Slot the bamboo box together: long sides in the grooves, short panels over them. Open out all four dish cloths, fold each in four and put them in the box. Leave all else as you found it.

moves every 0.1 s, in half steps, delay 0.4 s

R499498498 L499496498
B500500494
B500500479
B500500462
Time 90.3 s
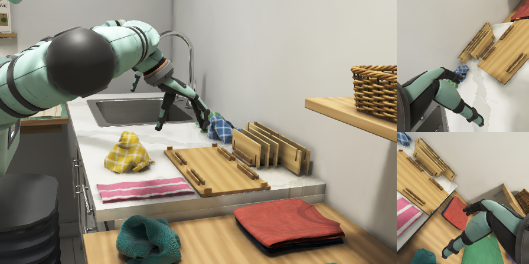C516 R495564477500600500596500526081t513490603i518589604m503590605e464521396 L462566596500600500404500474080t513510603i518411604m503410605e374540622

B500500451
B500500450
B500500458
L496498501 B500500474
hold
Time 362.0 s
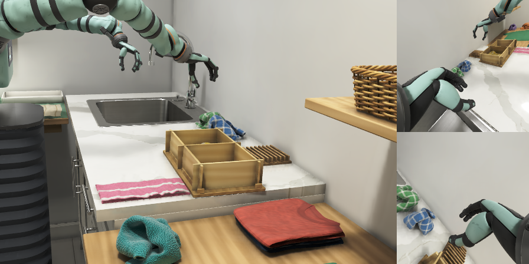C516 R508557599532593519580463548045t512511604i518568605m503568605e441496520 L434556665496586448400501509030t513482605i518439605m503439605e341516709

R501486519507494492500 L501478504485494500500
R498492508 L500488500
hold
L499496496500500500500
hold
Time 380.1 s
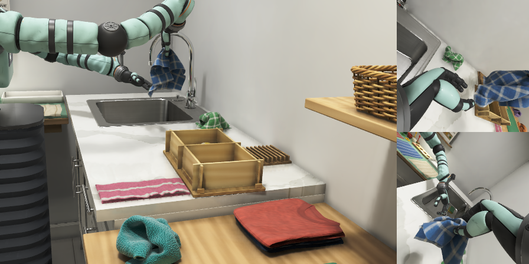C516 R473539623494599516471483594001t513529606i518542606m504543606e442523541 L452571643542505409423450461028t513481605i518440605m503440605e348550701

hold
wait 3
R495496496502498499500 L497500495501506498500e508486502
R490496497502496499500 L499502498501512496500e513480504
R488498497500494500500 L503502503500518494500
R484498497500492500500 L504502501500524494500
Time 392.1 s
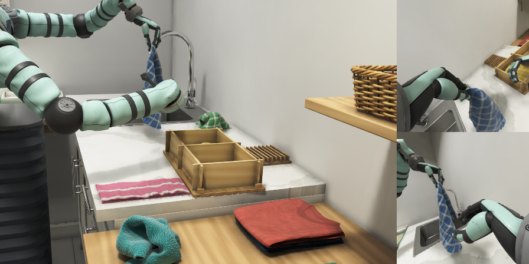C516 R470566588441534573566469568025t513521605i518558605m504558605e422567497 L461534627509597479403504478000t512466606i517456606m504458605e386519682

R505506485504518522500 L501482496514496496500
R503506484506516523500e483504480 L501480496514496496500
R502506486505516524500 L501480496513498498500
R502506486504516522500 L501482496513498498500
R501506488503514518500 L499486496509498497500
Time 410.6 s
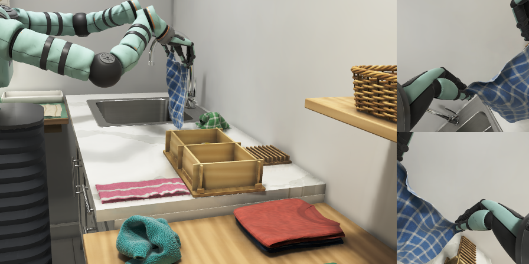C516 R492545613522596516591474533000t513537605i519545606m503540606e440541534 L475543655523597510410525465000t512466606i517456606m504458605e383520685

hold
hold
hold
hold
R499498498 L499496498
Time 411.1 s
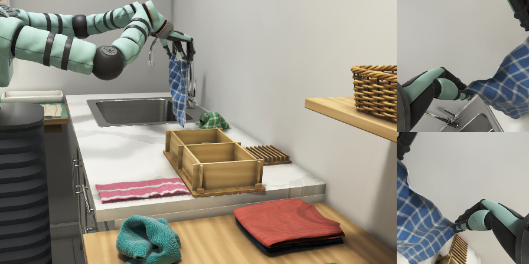C516 R492544614525596509590474534000t513537605i519545606m503540606e441538536 L476544657524597509409526466000t512466606i517456606m504458605e383521686

R499500498 L499496496
hold
R497496497
R497496497
L496496499
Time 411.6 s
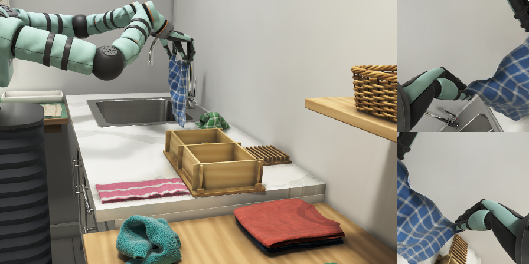C516 R492544614525596509590474534000t513537605i519545606m503540606e441538536 L476544656524597509409526467000t512466606i517456606m504458605e383521686

hold
hold
hold
R498506499 L498506501
R499518502 L499518504
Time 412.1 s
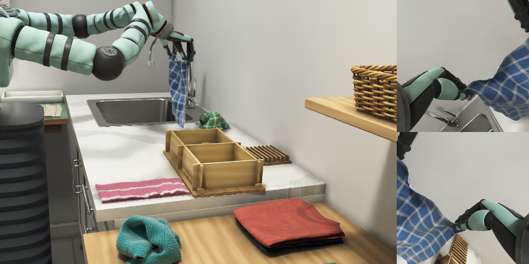C516 R492544613525596509590474534000t513537605i519545606m503540606e441538536 L476544656524597509409526466000t512466606i517456606m504458605e383521686

R503530503 L500530506
R503538503 L501540511
R501542502 L499544510
R498542501 L494542507
R485542495 L482540499
R472540490 L471540492
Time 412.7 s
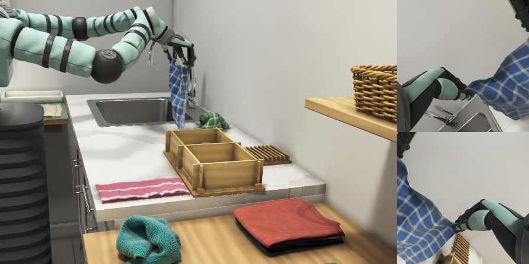C516 R493551614525596509590474534000t513537605i519545606m503540606e440542536 L477551658524597509409526466000t512466606i517456606m504458605e382525686

R467540486 L467538486
R465540483 L465538485
R465540483e492526479 L465540485
R465540485 L465542485
R465540485 L467540486
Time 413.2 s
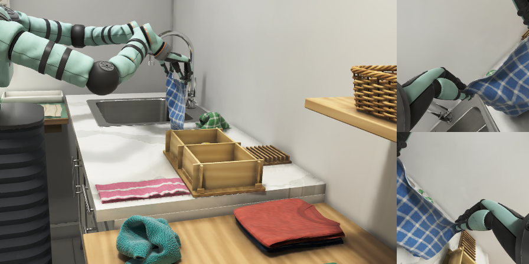C516 R489563613525596509590473534000t513537605i519545606m503540606e437550532 L472563658525597509410526466000t512466606i517456606m504458605e378532689

R464540487 L465540485
R463540485501500498500 L461540484501500498500
R459538484501500496500 L459538484e479524506
R455538483501500496500 L457538483501500496500e480524504
R455538483502500494500 L456538481504500493500e476530503
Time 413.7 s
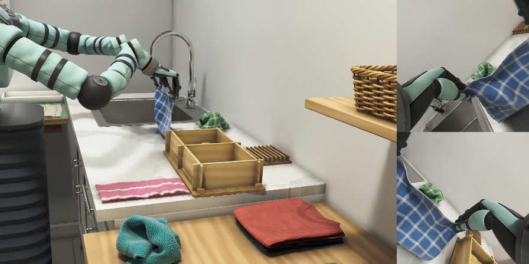C516 R479575609525596509590473533000t513537605i519545606m503540606e433559526 L462575654525596509410526466000t512466606i517456606m504458605e373540691

R455538483502500492500 L456538481504500493500
R458536481504500495500 L457536483502500494500
R457538483504500495500 L455538483502500494500
R455538483502500492500e478524477 L455538483504500493500
R455538483502500492500 L456538481504500493500
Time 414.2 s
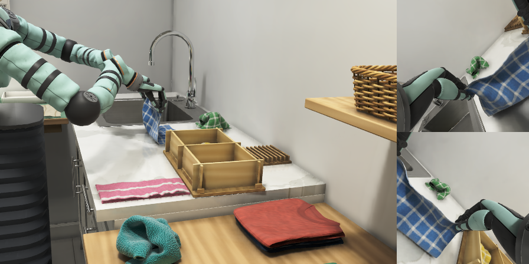C516 R468587605530595511589468533000t513537605i519545606m503540606e426568519 L451586650530595511411532467000t512466606i517456606m504458605e366548692

R457538483502500494500 L458538481502500494500
R456538481502500494500 L457538483502500494500e474528495
R456536481502500494500 L455538483504500493500e474526495
R459532484502500494500 L458530481e477526493
R463526485 L463524485501500496500e479524494
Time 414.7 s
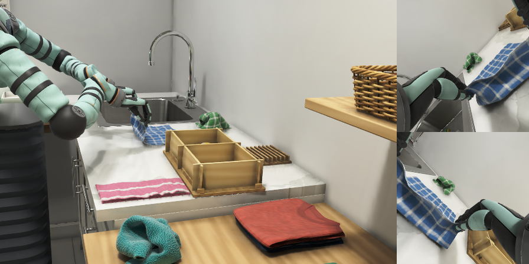C516 R456598601536592513587462532000t513537605i519545606m503540606e419576513 L439598645535593513413538468000t512466606i517456606m504458605e358558692

R467520486 L466518488e481520494
R468514488 L469514487e483516495
R470512489 L470512487e483514495
R470510487 L470510487e485512495
R474508488 L474508490
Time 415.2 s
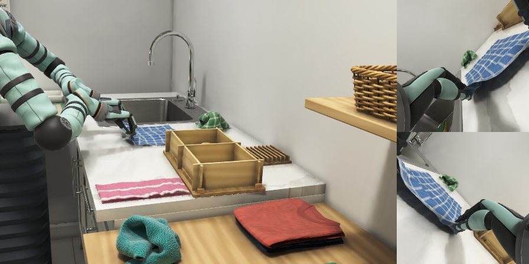C516 R445607597540591514585458532000t513537605i519545606m503540606e412581508 L428606641540591515415542468000t512466606i517456606m504458605e351565690

R481504492 L481506492
hold
hold
L498498499
hold
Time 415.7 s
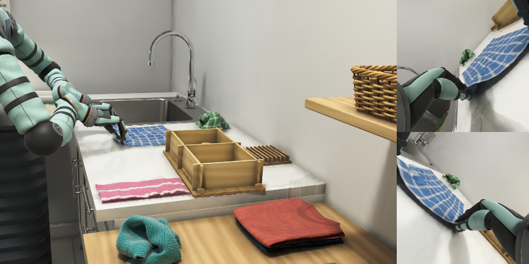C516 R438610594539591514585458532000t513537605i519545606m503540606e407583506 L421609639540591515415542469000t512466606i517456606m504458605e347568689

R498498499501500498500t501514495 Lt502483495m500503499
Rt500507498i499496498m500501499 Lt501490497i500505498m500498500
Rt500494499i499506499m500511500 Lt501503499i501494500m500490501
R499498498t500486499i499512499m500515500 Lt500514499i500488500m500488500
Rt500484498i499513499m501513499 Lt501514498i500484500m500487500
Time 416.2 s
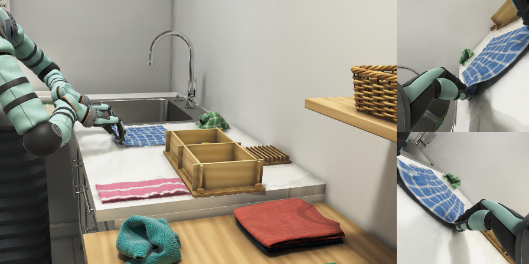C516 R438610594540591514585458532000t513537605i519545606m503540606e407583506 L421610639539591515415542468000t512466606i517456606m504458605e347569689

Rt500487499i500509499m501510499 Lt500511499i500490500
Rt500494500i500503500m500505500 Lt500504499
Lt500501500m500499500
Li500501500
hold
